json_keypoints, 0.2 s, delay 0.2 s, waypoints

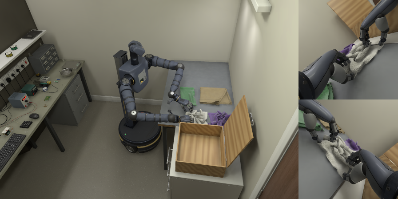R 684 -177 25, 25 27 -93, 61 70 37, 37, tips 13 23 124, 22 75 126, 3 74 126, -13 74 122, -28 77 110. L 631 -42 28, 53 -5 -85, -85 8 -53, 35, tips 15 -23 124, 21 -73 125, 4 -74 126, -13 -74 122, -27 -76 109. Base. Camera 1132 -1451 1517, -41 62 -67, 86 50 -7
{"right": {"points": [654.0, -209.6, 136.5, 666.3, -196.6, 14.5, 701.1, -156.6, 35.5], "thumb": [13.2, 22.7, 123.8], "index": [21.6, 75.3, 125.8], "middle": [3.4, 74.2, 126.0], "ring": [-12.6, 74.4, 121.8], "little": [-27.6, 76.6, 109.5]}, "left": {"points": [567.7, -35.5, 130.4, 607.3, -39.4, 13.9, 654.2, -43.7, 43.1], "thumb": [15.4, -23.1, 124.4], "index": [21.1, -73.5, 125.3], "middle": [4.1, -73.5, 125.8], "ring": [-12.6, -74.0, 121.8], "little": [-27.2, -76.2, 109.4]}, "base": [0.0, 0.0, 0.000]}

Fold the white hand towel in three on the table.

{"right": {"points": [628.3, -217.7, 134.6, 639.7, -205.2, 12.0, 676.7, -163.1, 34.6], "thumb": [16.3, 18.5, 125.0], "index": [21.1, 73.1, 125.8], "middle": [4.3, 73.6, 125.1], "ring": [-12.6, 74.2, 121.8], "little": [-27.8, 75.7, 109.4]}, "left": {"points": [540.8, -28.8, 133.7, 565.5, -30.3, 12.0, 622.6, -33.8, 40.4], "thumb": [14.8, -14.3, 124.4], "index": [21.1, -73.4, 125.6], "middle": [4.1, -73.4, 125.3], "ring": [-12.7, -74.5, 121.7], "little": [-27.5, -76.3, 109.6]}, "base": [0.4, 0.0, -0.001]}
